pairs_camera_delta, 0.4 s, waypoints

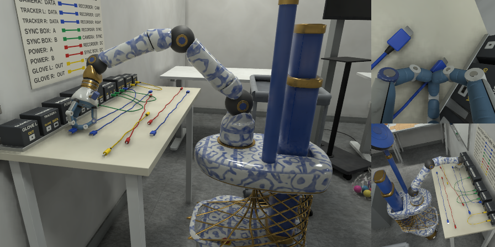R -384 18 936, -22 95 -23, -95 -26 -15, 1, tips 0 -10 132, 5 3 130, -8 6 133. Base. Camera 1156, 1 -94 -35

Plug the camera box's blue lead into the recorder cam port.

position x=+0 y=-26 z=-9 grip=-1 thumb thumb_x=+0 thumb_y=+5 thumb_z=-3 index index_x=-4 index_y=-2 index_z=-2 middle middle_x=+6 middle_y=-5 middle_z=-5 | base forward=+0 left=+0 turn_left=+0.0
